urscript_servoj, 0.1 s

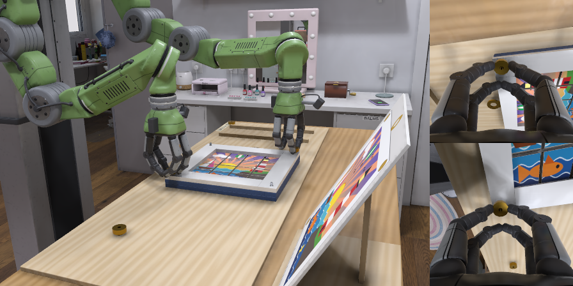R joints -6 -16 30 102 113 156 127, 403 -162 58, 0 0 -100, 99 -13 0, 19, tips 18 -19 147, 18 17 147, -18 7 143, -18 -5 142. L joints -10 31 29 33 142 114 -126, 633 99 58, 0 0 -100, -15 -99 0, 20, tips 19 18 147, 18 -18 146, -18 -6 142, -18 6 142. Torso joints 798. Base. Camera 851 -983 400, -35 89 -29, 93 36 -3
servoj([-0.1123, -0.2741, 0.5265, 1.7732, 1.9788, 2.7177, 2.2198]) # right
rq_move(216) # right
set_thumb([0.018, -0.019, 0.147]) # right
set_index([0.018, 0.017, 0.147]) # right
set_middle([-0.018, 0.007, 0.143]) # right
set_ring([-0.018, -0.005, 0.142]) # right
servoj([-0.1756, 0.5443, 0.5066, 0.5837, 2.4821, 1.9947, -2.2001]) # left
rq_move(216) # left
set_thumb([0.019, 0.018, 0.147]) # left
set_index([0.018, -0.018, 0.146]) # left
set_middle([-0.018, -0.006, 0.142]) # left
set_ring([-0.018, 0.006, 0.142]) # left
set_torso([0.798])
set_base([0.000, 0.000, 0.0000])

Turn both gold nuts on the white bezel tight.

servoj([-0.1181, -0.2853, 0.5251, 1.7816, 1.9874, 2.7077, 2.4590]) # right
rq_move(241) # right
servoj([-0.1626, 0.5563, 0.5035, 0.5583, 2.4931, 1.9732, -2.6693]) # left
rq_move(247) # left
set_thumb([0.019, 0.006, 0.142]) # left
set_index([0.018, -0.001, 0.140]) # left
set_middle([-0.018, 0.000, 0.139]) # left
set_ring([-0.018, 0.000, 0.139]) # left
set_torso([0.800])
